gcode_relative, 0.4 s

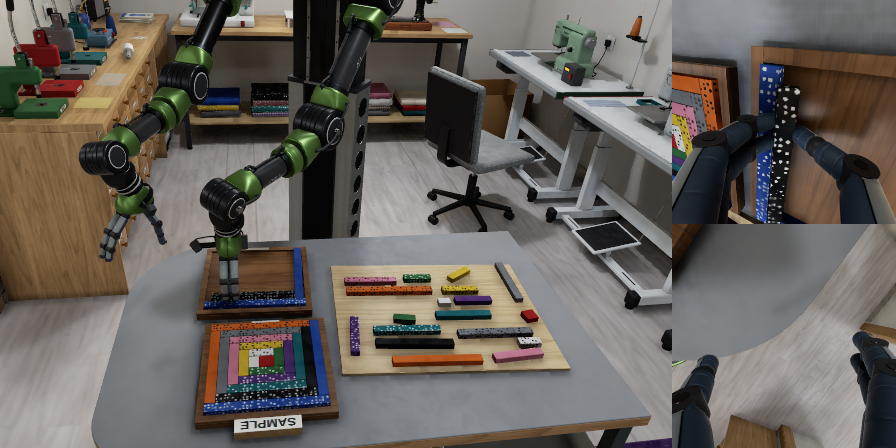R 685 -99 97, 20 2 -98, 96 -22 19, 126, tips 0 -75 146, 12 74 147, -12 74 147. L 660 156 41, 29 21 -93, -78 -51 -36, 15, tips 0 16 145, 12 -15 147, -12 -16 147. Base. Camera 1437 773 828, -77 -36 -52, -45 89 4

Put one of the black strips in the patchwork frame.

T2 G91 G1 X-2.0 Y-0.8 Z0.6 A0.0 B0.0 C0.0 S0.5
